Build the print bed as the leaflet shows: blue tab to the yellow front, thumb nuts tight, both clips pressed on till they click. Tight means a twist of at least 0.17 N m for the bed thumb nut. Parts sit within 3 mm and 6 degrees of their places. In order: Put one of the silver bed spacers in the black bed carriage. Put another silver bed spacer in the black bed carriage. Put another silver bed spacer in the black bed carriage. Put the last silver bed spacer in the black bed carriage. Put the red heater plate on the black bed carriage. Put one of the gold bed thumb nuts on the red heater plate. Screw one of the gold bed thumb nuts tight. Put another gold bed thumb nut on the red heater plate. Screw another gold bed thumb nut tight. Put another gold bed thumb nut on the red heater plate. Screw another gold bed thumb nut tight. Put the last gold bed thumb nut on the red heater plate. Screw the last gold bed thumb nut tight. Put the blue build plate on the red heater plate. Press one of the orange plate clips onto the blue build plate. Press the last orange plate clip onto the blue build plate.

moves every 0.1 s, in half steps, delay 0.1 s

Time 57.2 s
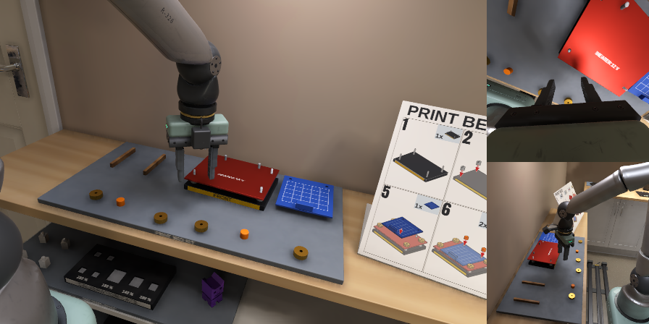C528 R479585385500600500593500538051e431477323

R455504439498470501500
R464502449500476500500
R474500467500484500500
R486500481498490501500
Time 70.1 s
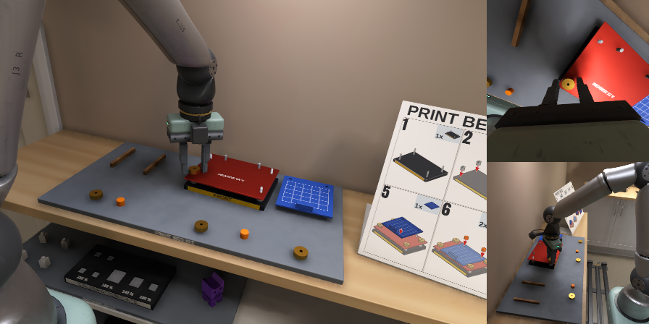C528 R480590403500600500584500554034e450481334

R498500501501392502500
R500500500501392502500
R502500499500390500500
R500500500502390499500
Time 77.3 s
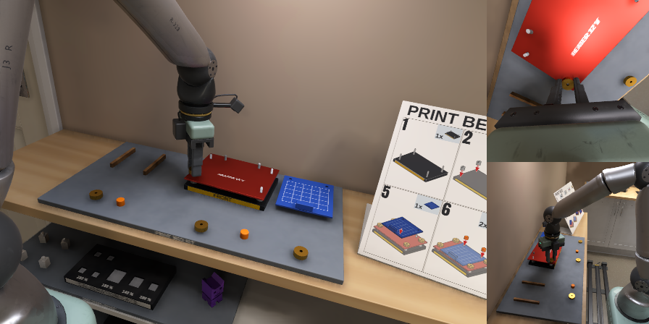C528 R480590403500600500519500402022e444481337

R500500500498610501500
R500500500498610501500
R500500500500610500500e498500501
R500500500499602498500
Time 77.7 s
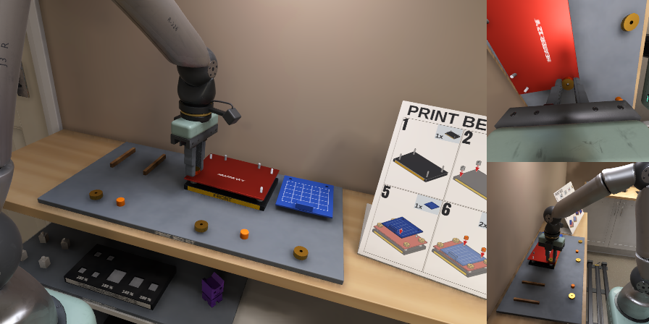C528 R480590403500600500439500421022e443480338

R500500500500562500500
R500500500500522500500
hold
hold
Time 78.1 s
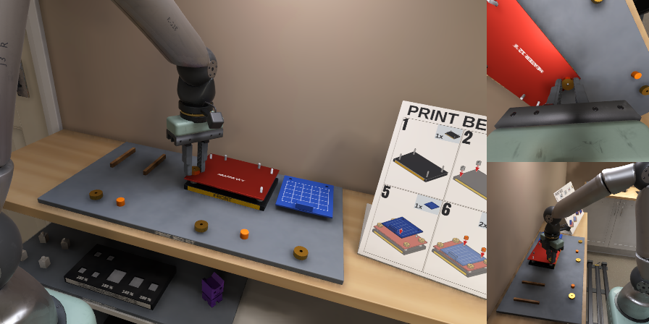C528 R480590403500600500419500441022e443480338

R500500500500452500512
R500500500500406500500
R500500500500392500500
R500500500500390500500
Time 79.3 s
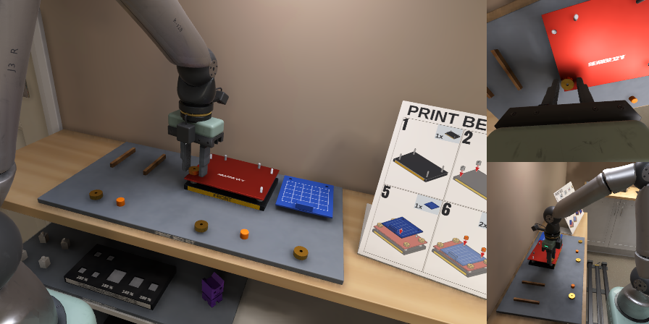C528 R480590403500600500596500473034e447481335

R500500500500392500500
R500500500500390500500
R500500500500390500500
R500500500500390500500
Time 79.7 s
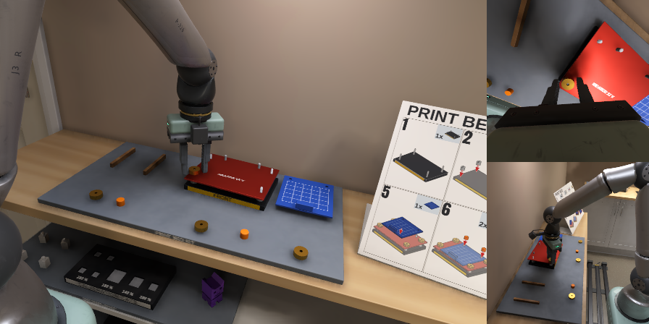C528 R480590403500600500585500553034e449481334

R500500500500390500500e519504489
R500500500501390502500
R502500499501392502500
R500500500500390500500
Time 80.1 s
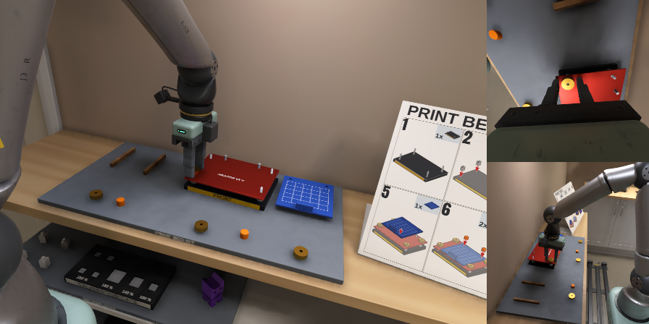C528 R480590403499600500517500599034e453482332

R500502500500390500500
R500500500500406500478
R500500500500484500500
R500500500500566500500
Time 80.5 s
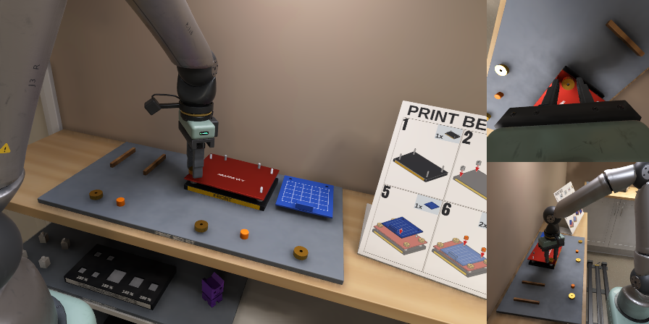C528 R480590403500600500464500593023e456483331

R500500500500604500500
R500500500500610500500
R500500500500610500500
R500500500500610500500
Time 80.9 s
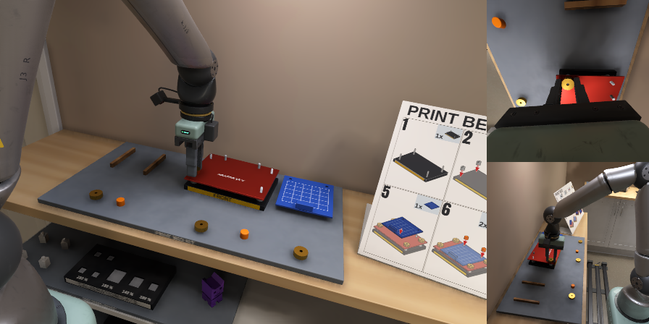C528 R480590403499600500542500591023e451482333

R500500500499610498500
R500500500499610498500
R500500500500610500500
R500500500500610500500e495498504
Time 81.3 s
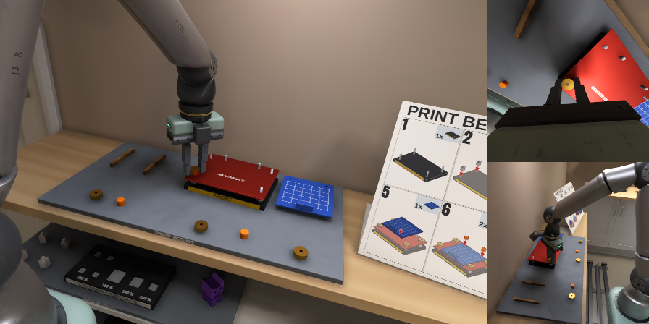C528 R480590403500600500596500529023e448481335

R500500500500610500500
R500500500500610500500
R500500500500608500500
R500500500500608500500
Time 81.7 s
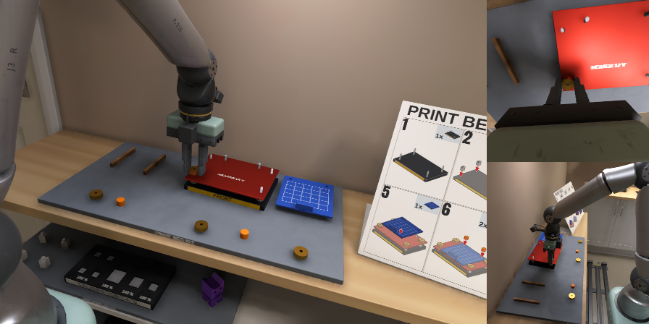C528 R480590403500600500586500448023e446481336

R500500500498610501500
R500500500498610501500
R500500500500610500500
R500500500499610498500
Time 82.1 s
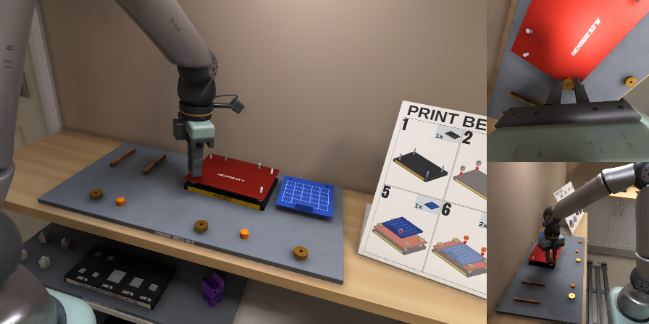C528 R480590403499600500519500402023e444480337

R500500500499610498500
R500500500500610500500
R500500500500610500500
R500500500500602500500e500502500
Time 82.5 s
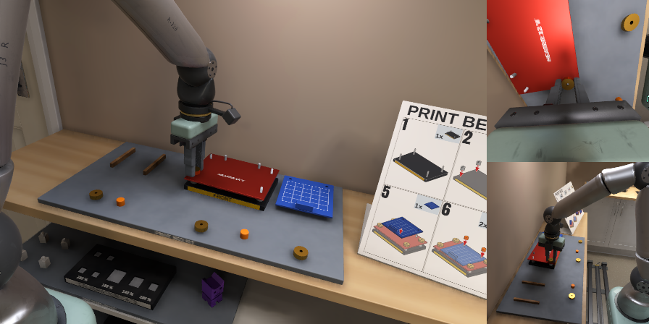C528 R480590403500600500439500420023e442480338

R500500500500562500500
R500500500500522500500
hold
hold
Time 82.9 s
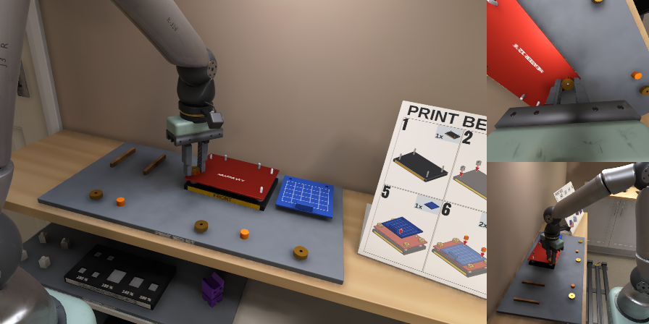C528 R480590403500600500419500441023e443481338

R500500500500452500510
R500500500500406500500
R500500500500392500500
R500500500500392500500
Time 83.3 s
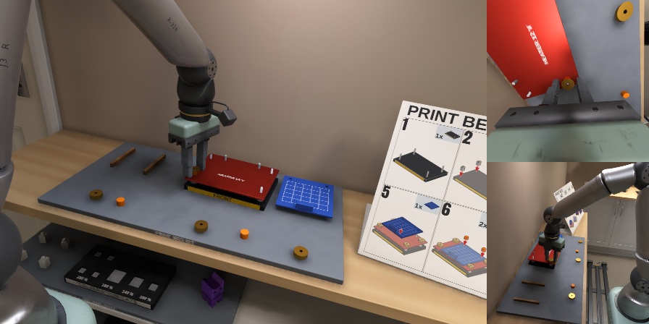C528 R480590403500600500463500407033e443481338

R500500500500390500500
R500500500500390500500
R500500500500390500500
R500500500500390500500
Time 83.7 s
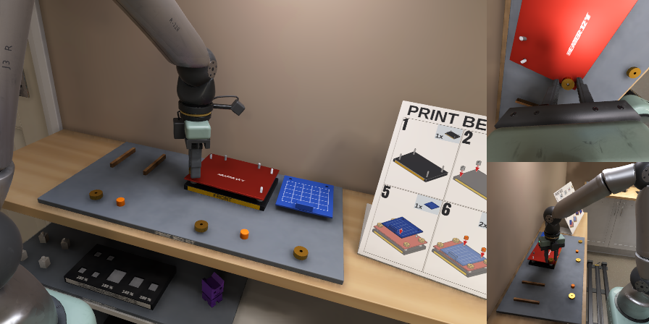C528 R480590403500600500544500410033e445481337

R500500500500390500500
R500500500500390500500
R500500500500390500500e515502492
R500500500500390500500
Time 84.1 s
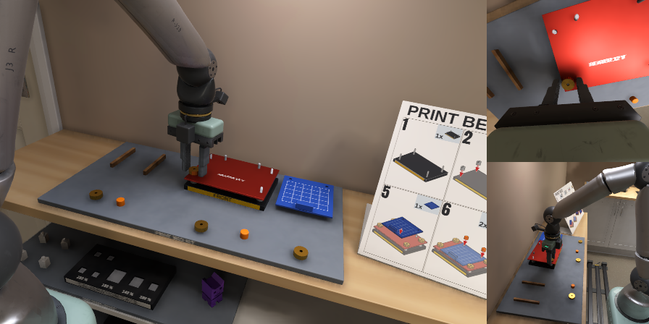C528 R480590403500600500596500473033e447481336

R502500499500392500500
R500500500500390500500
R500500500500390500500
R500500500500390500500
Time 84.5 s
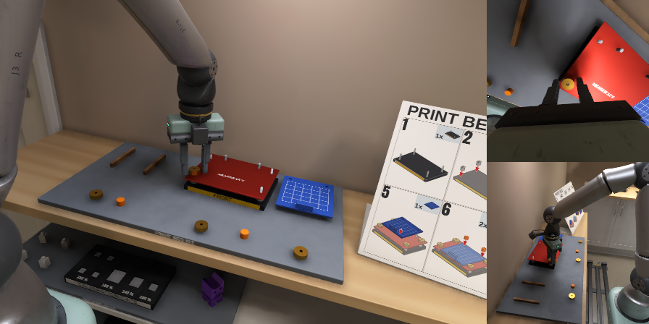C528 R480590403500600500584500554033e449481334

R500500500500392500500e518502490
R500500500500392500500
R500500500501390502500
R498500501501390502500
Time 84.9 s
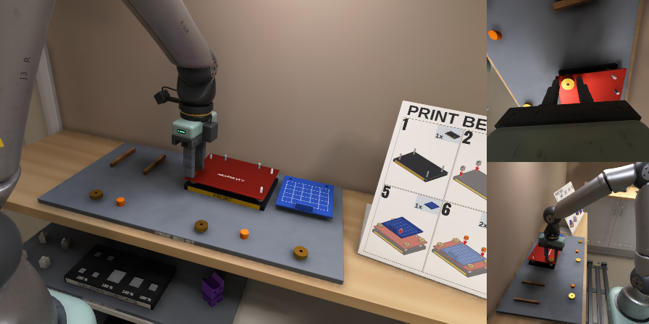C528 R480590403499600500517500599033e453482332

R502500499500390500500
R500500500502406499478
R500500500500484500500
R500502500500566500500
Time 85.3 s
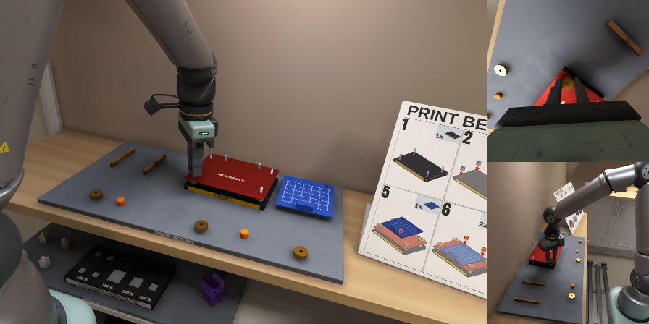C528 R480590403500600500464500593023e455482331

R500502500500604500500
R500502500500610500500
R500502500500610500500
R500502500500610500500
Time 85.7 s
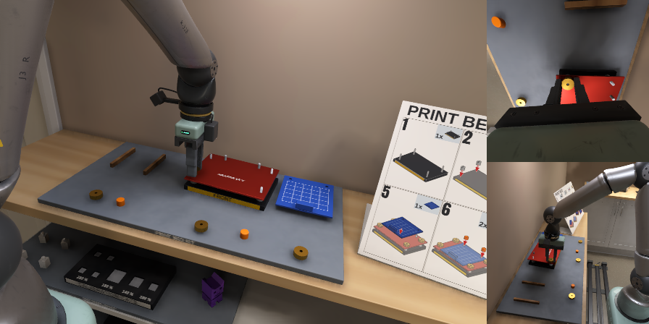C528 R480590403500600500542500591023e451481333

R500502500500610500500
R500502500500610500500e494500505
R500502500498610501500
R500502500498610501500
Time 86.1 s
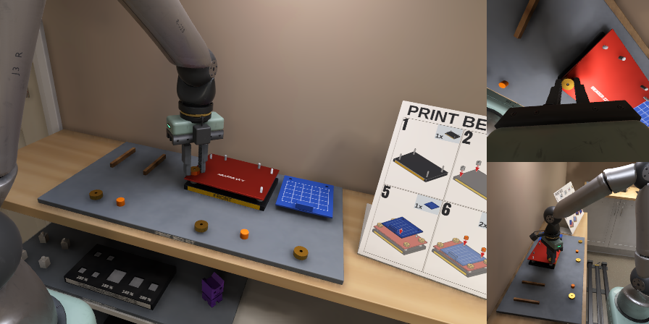C528 R480590403500600500596500529023e449481335

R500502500500610500500
R500502500500610500500
R500502500498610501500
R500502500498610501500
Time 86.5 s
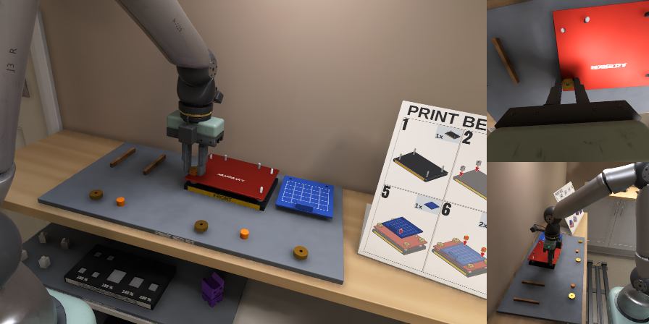C528 R480590403500600500586500448023e446481336

R500502500500610500500
R500502500500610500500
R500502500500610500500
R500502500500610500500
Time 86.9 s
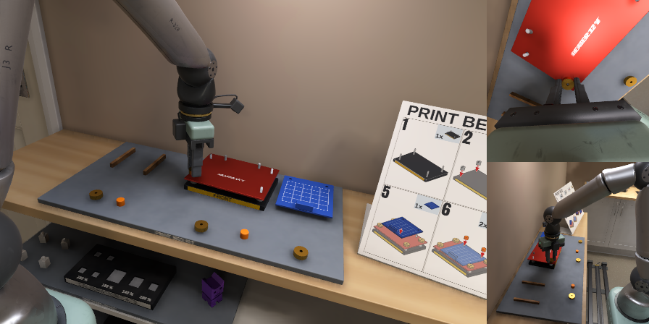C528 R480590403500600500519500402023e444481337

R500502500498610501500
R500502500498608501500
R500502500499610498500e498500501
R500502500499602498500
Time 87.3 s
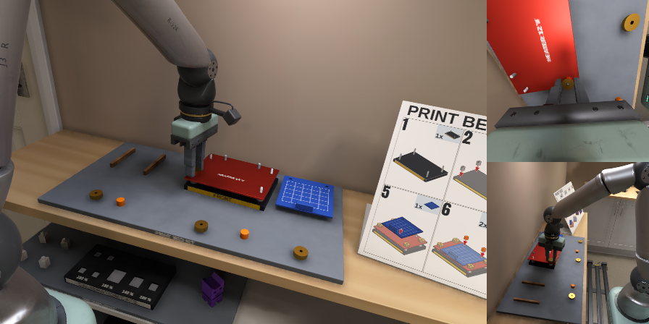C528 R480590403500600500439500420023e443481338

R500502500500564500500
hold
hold
hold
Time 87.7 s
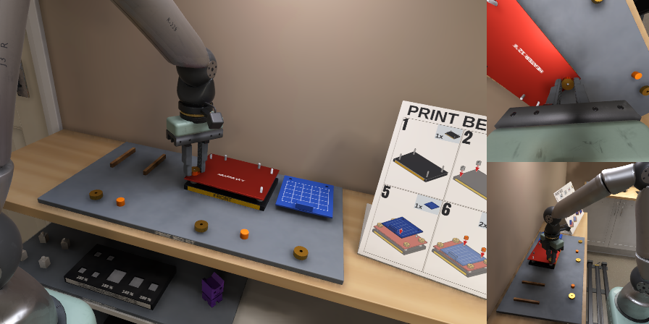C528 R480590403500600500420500441023e442481338

R500502500500452500511
R500502500500406500500
R500500500500392500500
R500498500500390500500
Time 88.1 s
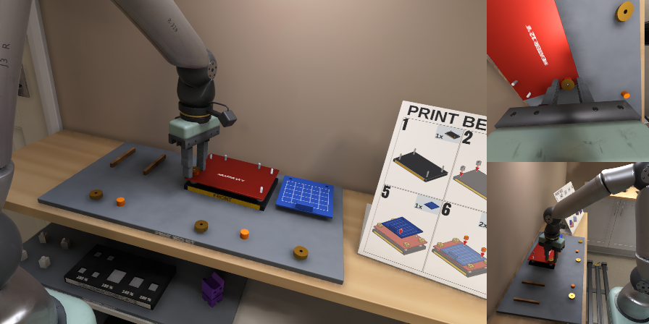C528 R480590403500600500463500407034e443481338

R500500500500390500500
R500500500500390500500
R500500500500390500500
R500500500500390500500
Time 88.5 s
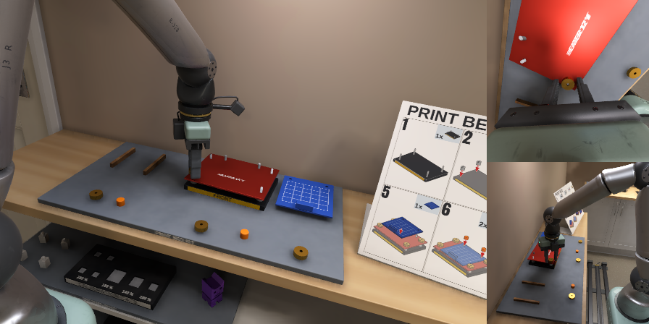C528 R480590403500600500545500411034e445481337

R500500500500390500500
R500500500500390500500e515502492
R500500500500392500500
R502500499500392500500
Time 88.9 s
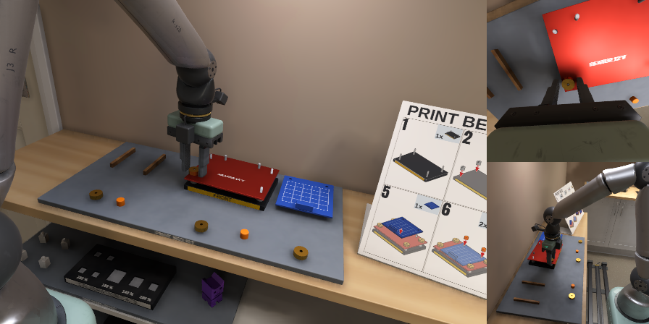C528 R480590403500600500596500473034e447481336

R500500500500390500500
R500500500500390500500
R500500500500390500500
R500500500500390500500
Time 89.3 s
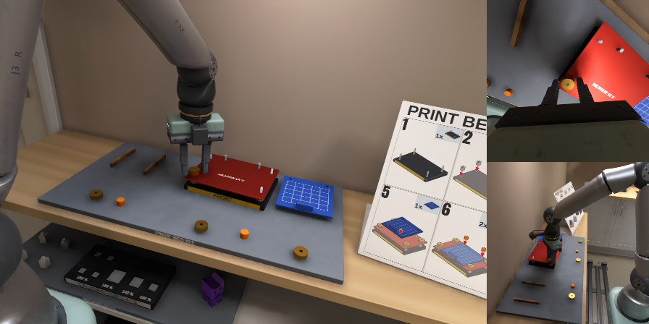C528 R480590403500600500584500554034e449481334

R500500500500390500500e519504491
R500500500500390500500
R500500500500390500500
R498500501500392500500
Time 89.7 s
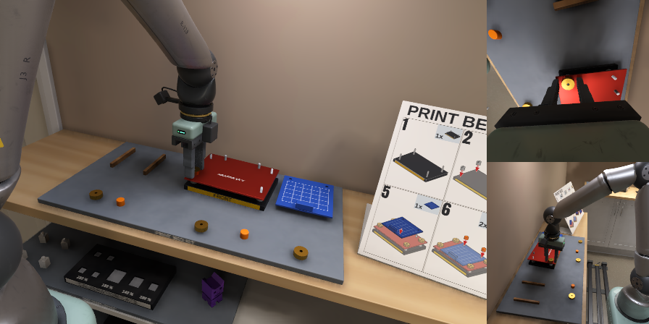C528 R480590403500600500516500599034e453482333

R500500500501392502500
R502500499501398502500
R502500499500436500500
hold
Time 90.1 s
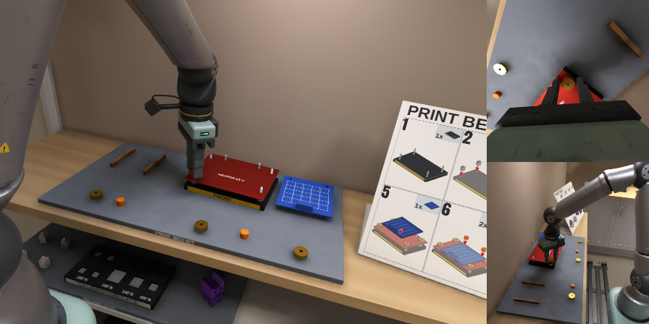C528 R480590403500600500450500587034e456483331

hold
hold
R498500501500546500478
R498500501500592500500
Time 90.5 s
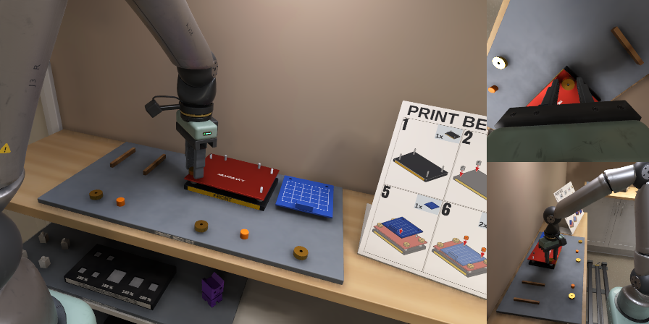C528 R480590403499600500461500592022e455482331

R500500500500610500500
R500500500500610500500
R500500500499610498500
R500500500499610498500
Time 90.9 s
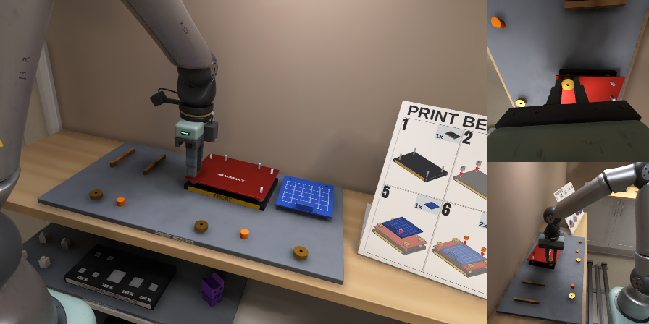C528 R480590403500600500543500590022e451482334

R500500500500610500500e493498504
R500500500500610500500
R500500500500610500500
R500500500498608501500
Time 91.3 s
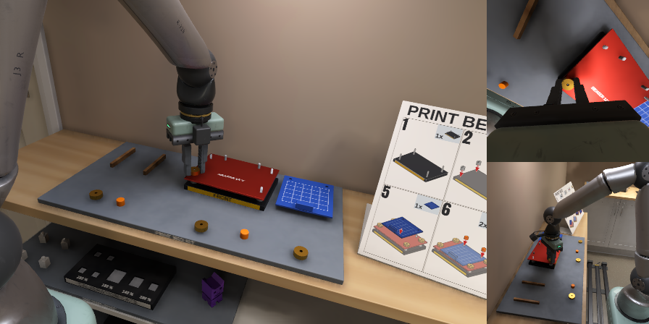C528 R480590403500600500596500529022e449481335

R500500500498610501500
R500500500500610500500
R500500500500610500500
R500500500500610500500
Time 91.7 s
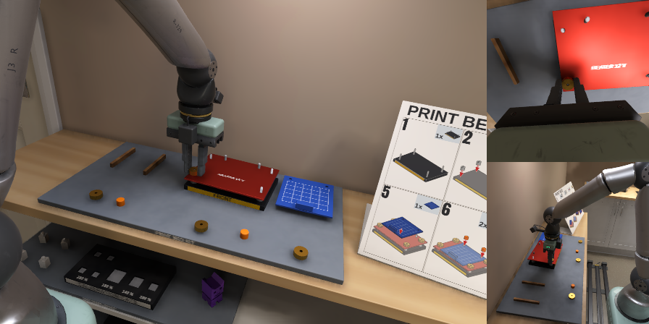C528 R480590403500600500585500448022e446481336

R500500500500610500500
R500500500500610500500
R500500500498610501500
R500500500498610501500
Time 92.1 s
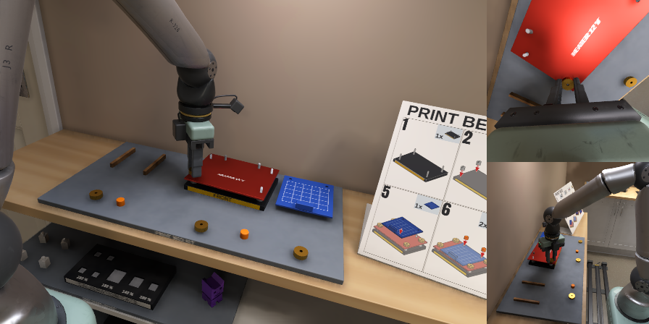C528 R480590403500600500520500402022e444481338

R500500500500612500500
R500500500500496500500
hold
hold
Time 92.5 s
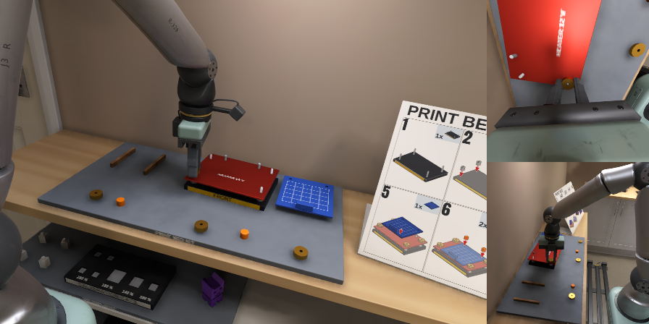C528 R480590403499600500500500400022e444481338

hold
hold
R500500500500516500500
R500500500500532500500
R500500500500528500500
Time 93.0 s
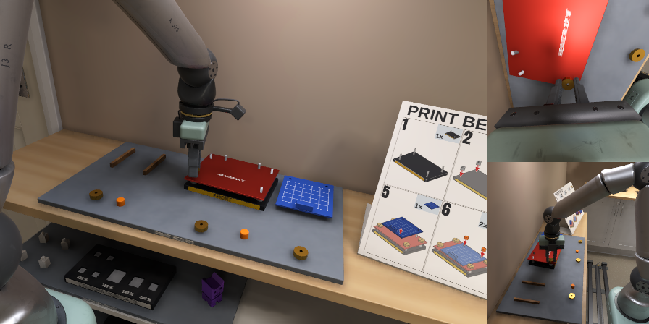C528 R480590403499600500493500400022e443481338

hold
hold
R500500500500528500500
R500500500499546498500
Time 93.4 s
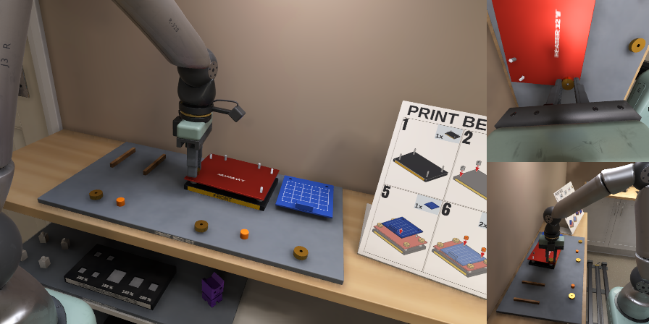C528 R480590403499600500483500401023e443481338

R500500500499534498500
R500500500500514500500
hold
hold
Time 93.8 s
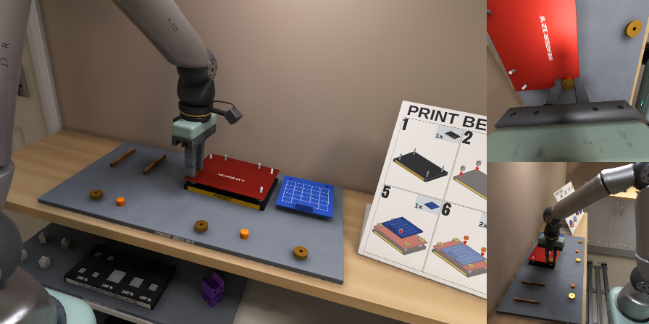C528 R480590403499600500464500407023e443481339

R500500500500524500500
R500500500500544500500
R500500500500534500500
hold
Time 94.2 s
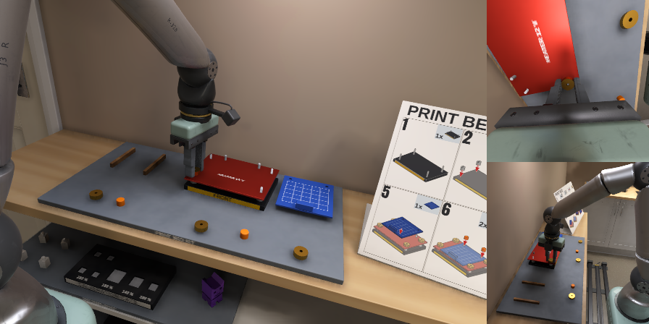C528 R480590403499600500447500415024e442481339

hold
R500500500500500500510
hold
hold
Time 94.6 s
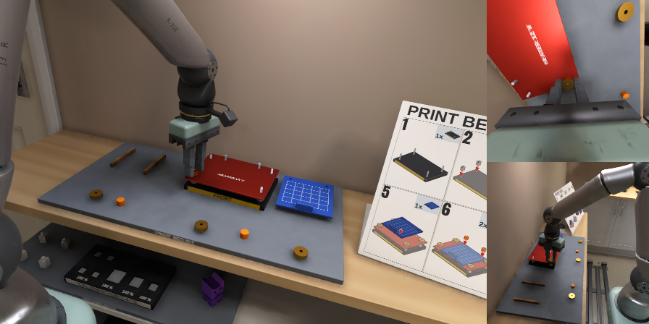C528 R480590403499600500445500416033e442481339

hold
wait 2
R485476495500478500500
R467458486500456500503
R441468475500450500500
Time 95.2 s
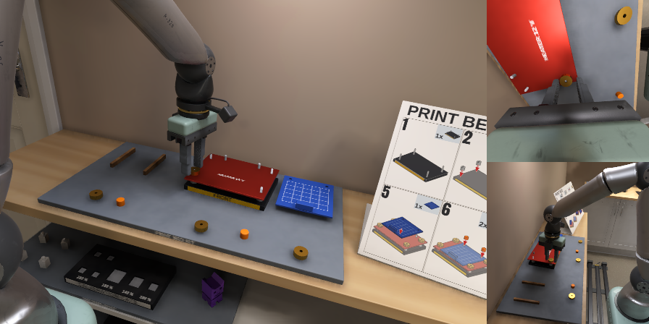C528 R476585402500600500460500408035e439479335

R420492469500452500503
R409502465500454500500
R407504464500454500500
R409506465500454500500
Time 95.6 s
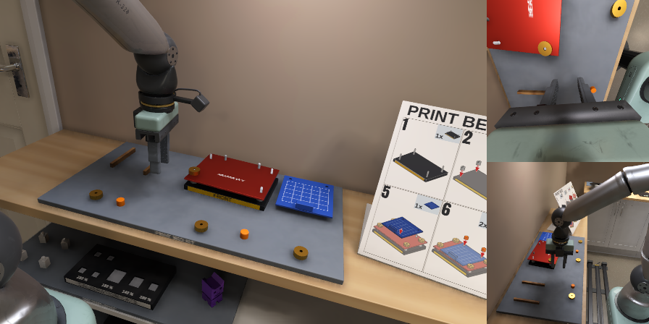C528 R458585395500600500495500400038e429477324

R412504466500456500503
R420504469498460501500
R430504471498464501500
R443502478500470500500
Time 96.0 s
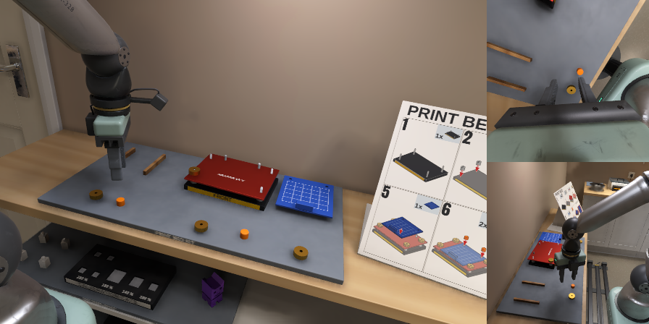C528 R440586388500600500526500403041e421476315

R456500483500478500500
R470502489498486501500
R482502495498492501500
R492500497
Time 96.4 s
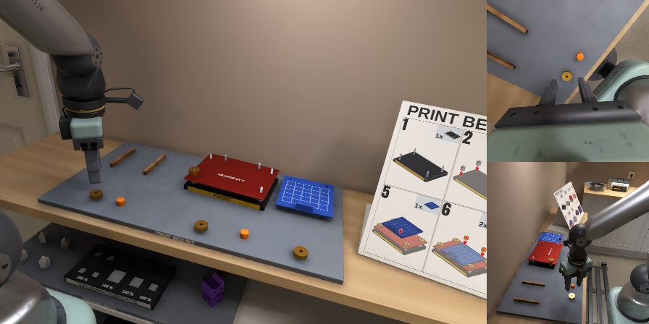C528 R432586385500600500538500407041e419476312

hold
hold
hold
hold
R500526503501500502500
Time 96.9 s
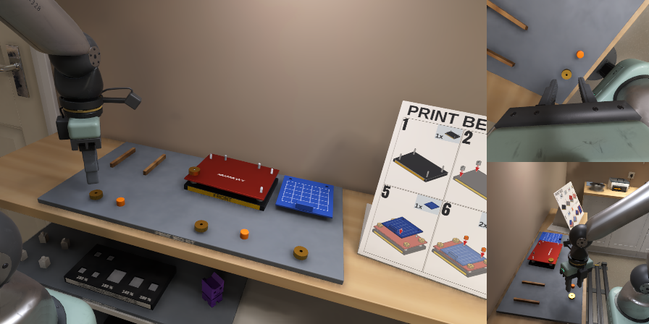C528 R432586385500600500538500408041e419476311

R498550504
R498554504
R498544501
R498530501
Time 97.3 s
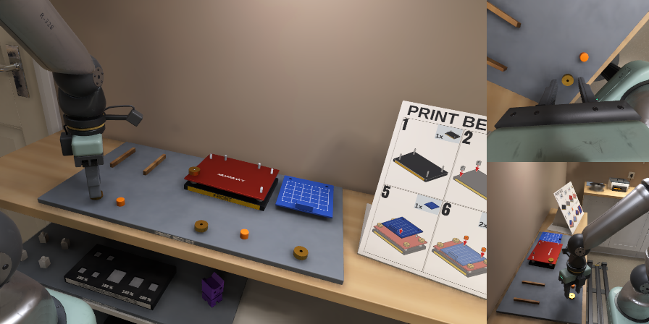C528 R432597386499600500538500408041e423476320

R500518500
R500508500
R500502500
R500500500
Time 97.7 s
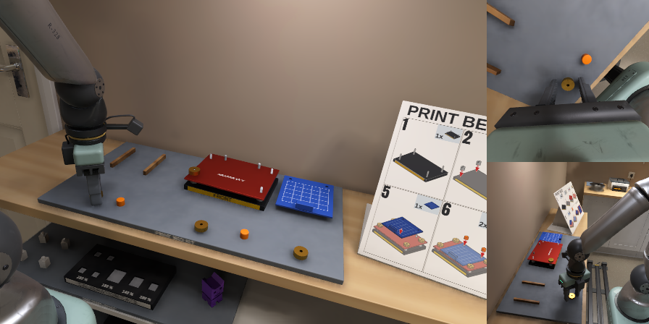C528 R432599386500600500538500408041e424476322

R500500500502500499460
hold
hold
hold
hold
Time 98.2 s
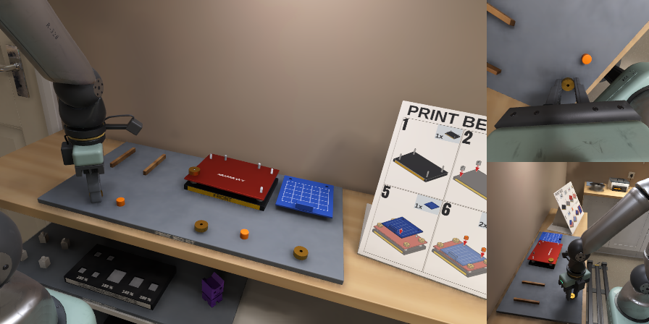C528 R432599386500600501538501408023e424476322

hold
R500466500500486500500
R500434500500474500500
R503422500500470500500
R512426508498468501500
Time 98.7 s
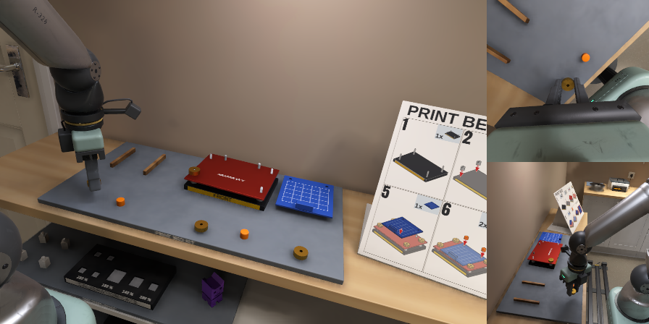C528 R432588386500600501552501415023e420476312

R531440521498466501500
R550456536499466498500
R568478547499468498500
R579492554500470500500
